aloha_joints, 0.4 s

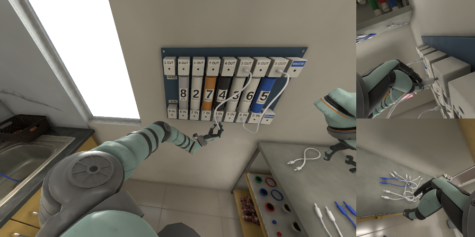R joints 115 31 -121 64 -110 117 -79, 553 -191 1165, 4 0 -100, -14 -99 0, 27, tips 13 12 104, 13 66 106, 6 37 62. L joints 63 36 -114 52 -50 -105 75, 607 218 1075, 51 3 86, -41 89 21, 1, tips 12 -30 105, 18 -44 105, 4 -43 106. Torso joints 363. Base. Head 40 36. Camera 74 56 1508, 60 52 -61, 64 -77 -2
[1.105, 0.627, -1.998, 0.914, -0.865, -1.832, 1.303, 0.01, 0.012, -0.030, 0.105, 0.018, -0.044, 0.105, 0.004, -0.043, 0.106, 2.014, 0.545, -2.109, 1.124, -1.919, 2.043, -1.381, 0.33, 0.013, 0.012, 0.104, 0.013, 0.066, 0.106, 0.006, 0.037, 0.062, 0.363, 0.000, 0.000, 0.000, 0.698, 0.629]

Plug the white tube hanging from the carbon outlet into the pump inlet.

[1.086, 0.585, -1.989, 0.778, -0.879, -1.807, 1.388, 0.00, 0.014, -0.040, 0.102, 0.018, -0.040, 0.104, 0.004, -0.039, 0.104, 2.009, 0.533, -2.112, 1.102, -1.918, 2.046, -1.394, 0.34, 0.013, 0.012, 0.104, 0.013, 0.066, 0.106, 0.006, 0.037, 0.062, 0.363, 0.000, 0.000, 0.000, 0.698, 0.631]
